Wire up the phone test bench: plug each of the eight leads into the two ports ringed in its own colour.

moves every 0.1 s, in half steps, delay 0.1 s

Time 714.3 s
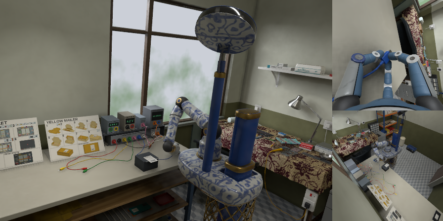C515 R539697691533545583589456489014t500482646i508505642m486510645e538601678

R500478500t500510495i498499499m509488493
R500488500m510487493
hold
Rt500511495i498499499
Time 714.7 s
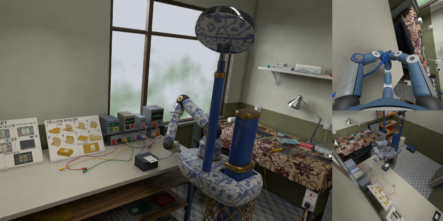C515 R539693691533545583589456489013t500482645i508505642m486509645e540597678

Ri497499499m511487492
R501498501500498500500i498499499m511486492
R501494510499494501500
R501488521499488501500
R504480535496480501500
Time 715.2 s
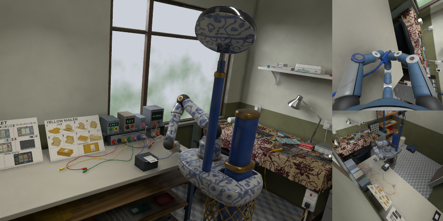C515 R539693691532545583589456490013t500482646i507505642m485509645e541596678

R507474549494474503500
R507470558493468504500i499500500e574436503
R507468561492466503500t500512494i499499500m512485491
R507466564492464503500t500513493i498499499m513485490
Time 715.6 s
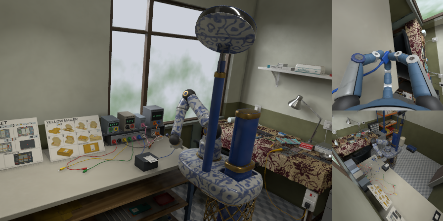C515 R540688702515549586590457508013t500482646i507505642m485509645e551585678

R504466564492464503500i497498499m513484490
R496464569492464503500t500514494
R487462572492464503500t499513494i498499499
R476460578492462503500
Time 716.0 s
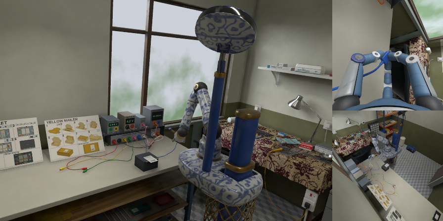C515 R540682714495554584586459531013t500483645i507505642m485509645e569570674

R468458581493462501500
R463456582493464501500
R461456582492464500500
R459458583492464500500i499499500
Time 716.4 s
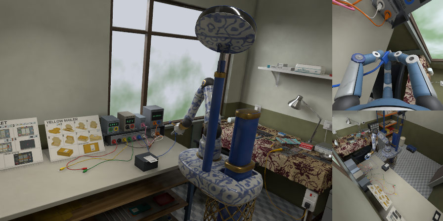C515 R533672732471558576573462557013t500482646i507505642m485509645e580562667

R461460579492466500500
R463472571494472500500
R463486557497480500500
R459498547499488501500
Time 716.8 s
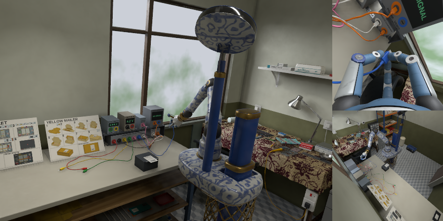C515 R525664748456563564556464575013t500482646i507505643m485509645e587563669

R458506540499492501500t499514493i501500500m513483489
R459510535499492501500
R459514533499494501500
R459514533500494500500
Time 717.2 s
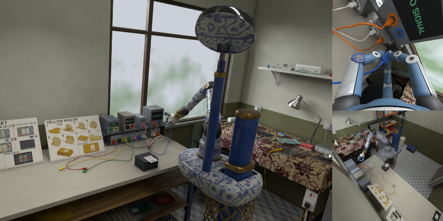C515 R516665757451564559550465579013t500482645i507505643m485509645e586570675

R460512531500494500500
R469510528500496500500
R476508521500498500500
R486504511500498500500
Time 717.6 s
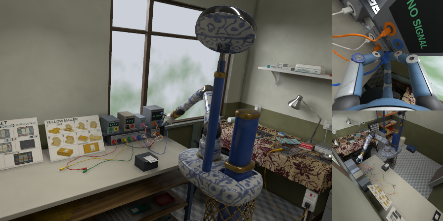C515 R508668764449565557547466581013t500482645i508505643m485509645e581577681

hold
R500498500
hold
hold
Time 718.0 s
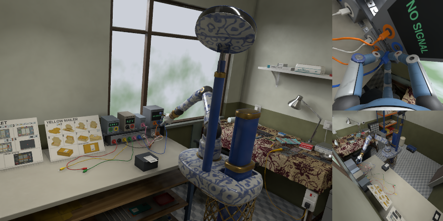C515 R506669766448565556546466582013t500482645i508505643m485509645e580579682

hold
R497498506t499514493i500501501m513484490
R493496513503500500500
R492496514
R492494514
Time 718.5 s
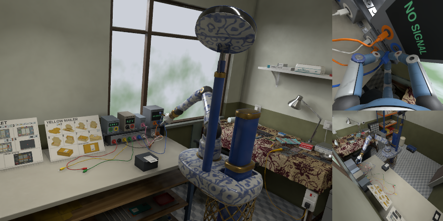C515 R506668767448564556546466582014t500482645i508505643m485509645e579579682

hold
hold
hold
hold
R500500500
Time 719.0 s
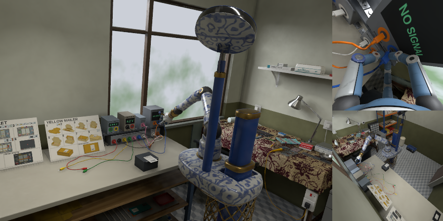C515 R504668769448564557546465581014t500483645i508506644m485509645e578580682

hold
R499500501499502499500
R497500503497504497500
R497500503494506497500t499514493i500499499
R497500506494504497500
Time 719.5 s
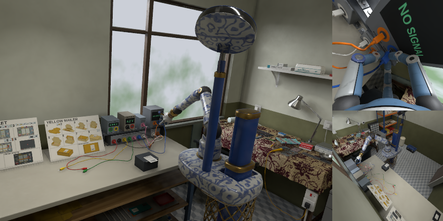C515 R504668769450565557547465581014t500483645i508506644m485509645e576580682

R496498507497502497500
R496500507
R496498504
R496498504
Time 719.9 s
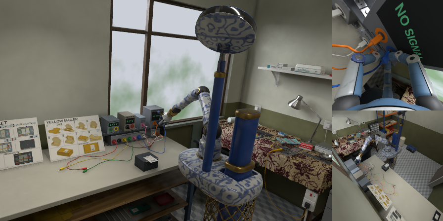C515 R503668770452567556548467581014t500482646i509506643m485509645e573579681

R496500504
R497500506t499513494i492495495m513487492
Rt499513494i496498498m513486491
hold
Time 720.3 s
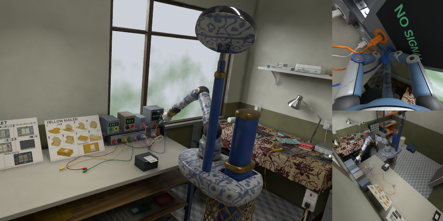C515 R503668771452567556548467581014t500482646i507505642m484507645e572580682

Rt499514493i499499499
hold
R497500506500496500500t499519489i494496496m520484485
R499500507499490499500t499520489i493496496m521483484
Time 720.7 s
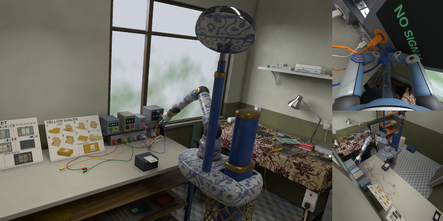C515 R503668771452567556548467581014t500482646i507504642m484507645e572580682

R499498510497486497500t499520489
R497500511496486496500t499519490m520484487
R496500510496488499500t499519490
Rt499520489m520485486
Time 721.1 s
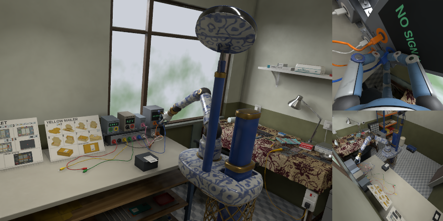C515 R503667771449570550541468586013t500481646i506504641m484506645e576582684

R494502508500500500500t499520489i495497497
R493502507501508499500t499520489i496497498m521486486
R492502506501512501500t499520489
R494502506501514501500t498521489
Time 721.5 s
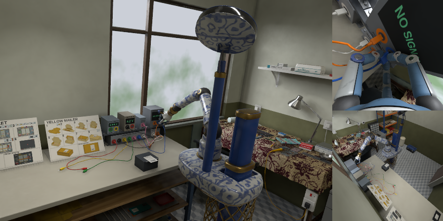C515 R503667771450571550541469585013t500481646i506503641m484506645e575583684

R494502506500510500500t498521489
R494502508t498521489i497497498
R497502508501498501500t498521489
R497502508503492500500t498521489i497497499
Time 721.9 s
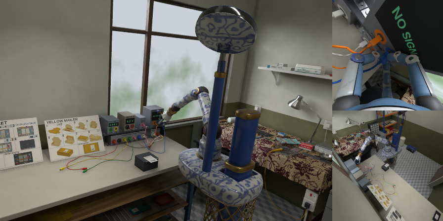C515 R503667771453571552546469583013t500481646i506503641m484506645e571580682

R497502508501492499500t498521489
Rt498521489
R496502510501498501500t498521489m521487486
Rt498521488
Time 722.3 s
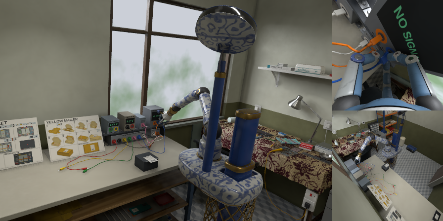C515 R503667771451571551543468585013t500481646i506503641m484506645e573581683

Rt498521489
R496502507t498520489i498497499m521487487
R499502504t498520489m520488487
R501502501t498519490i499498499m520487488
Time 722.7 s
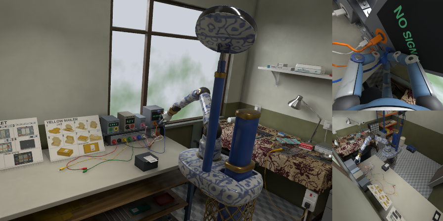C515 R503667771451571551542468585013t500481646i506503641m484506645e574582683

R501502499t498519490m519487488
R500502497t499518491
Rt499518491i497497498
R500500497t499517491m518483487
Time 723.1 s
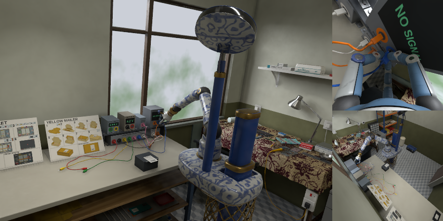C515 R503667771451570551542468585013t500483645i508504642m486510645e575581683

Rt499517491i496498498
Rt499517491
Rt499516491m517482487
Rt499516491
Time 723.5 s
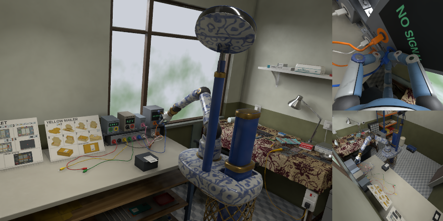C515 R503667770450570551542468585012t500483645i508504642m486510645e575581683

Rt499517491m516482487
Rt499516491i496499498
Rt499516492m516482488
R501500496t499516492
R501500496501500501500t499516491
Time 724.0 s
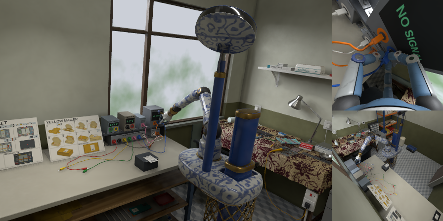C515 R503667770450570551542468585013t500483645i508504642m486510645e575581683

R503500497506502506500t499517491m517481487
R503504497511504508500t499517491i496499499
R504504496516504513500t499516492m516481487
R503502494516504513500t499516492
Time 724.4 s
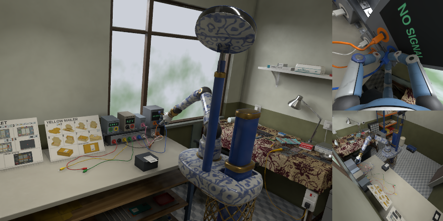C515 R504668770448565556545465582012t500484645i507505643m486510645e577581683

R503500497513504510500t499516492
R501500499508502506500t499516491i497500498
Rt499516491
Rt499516491
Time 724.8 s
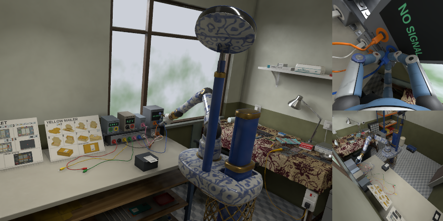C515 R504668769446557562549462578012t500484645i507505643m485510645e581582684

Rt499516492i497500499
Rt499516492
Rt499516492
Rt499516491
R499500499t499516491
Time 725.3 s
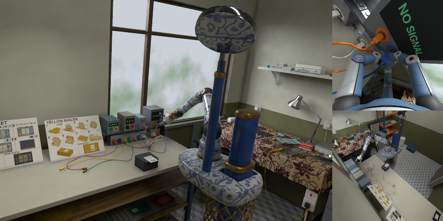C515 R504668769446557562549462578012t500484645i507505642m485510645e581582684

R497500500497500497500t499516491m516480486
R496500504497500494500t499516491
R494500506t499515492
R494498506t499515492i498500499
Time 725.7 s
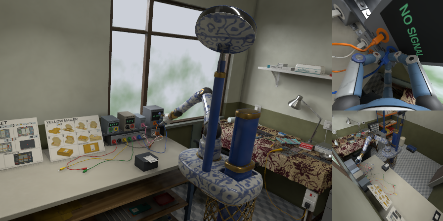C515 R504668770447559561548462579012t500484645i507505642m485510645e579582684

R494498506t499515492
R494500506t499516492
R497500506t499516492
R497500506t499516492
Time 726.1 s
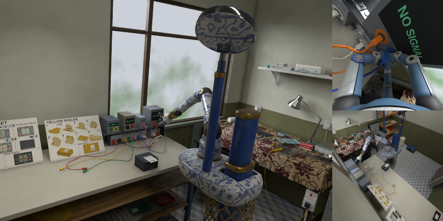C515 R503668770447559561548462579013t500483645i507505642m485509645e578582684

Rt499516492
Rt499516492i498500500
Rt499516491
Rt499516491
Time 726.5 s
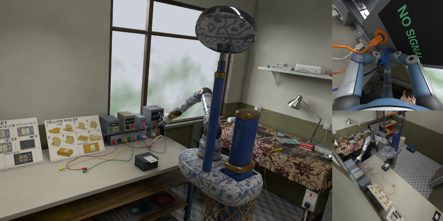C515 R503668770447559561548462579013t500483645i507505642m485508645e578582684

Rt499521488i495498497m524479480
R496498504t499522488i494497497
Rt499521488m522480482
R496498507t499520489
R496498507t499520489
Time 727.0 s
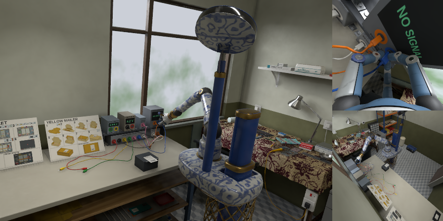C515 R503668771447559561548462579012t500483645i506505642m485508645e578582684

R494498508t499520489
Rt498520489
R492498508t498520489i495497497
Rt498520489
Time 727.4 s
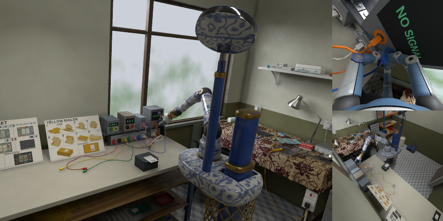C515 R503668771447559561548462579012t500483645i506505642m485508645e578582684

Rt498520489
Rt498520489i496497498
Rt498520489
Rt498520489
Rt498520489
Rt498520489
Rt498527483i490493493m531477472
R494498508t498528482i489492492m532476471
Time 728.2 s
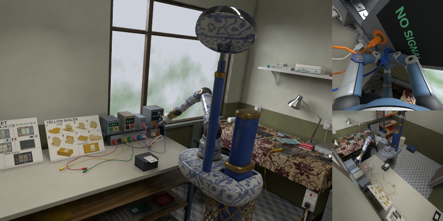C515 R503667771447559561548462579012t500483645i505505642m485508645e577582684

R493498510t498528482m531477472
R492500511t498526484m528477475
Rt498526484
R490500513t498526484
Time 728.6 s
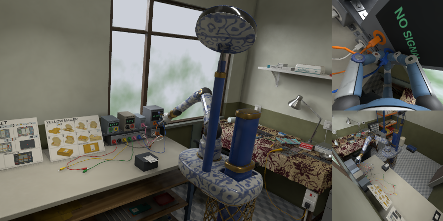C515 R503667771447559561548462579011t500483645i505504642m485508644e577582684

Rt498526484
R489500514t500525485i481488481m531483477
hold
Rt500524486i484490486
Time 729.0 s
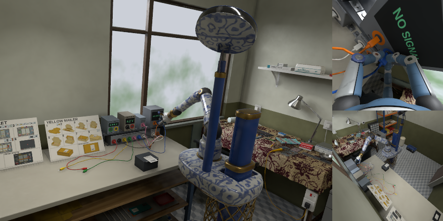C515 R502667772447559561548462579008t500484645i502502640m486509644e577582684

Ri488493491m530480476
Rt500524486i490494494
hold
hold
Ri491495495m529478476
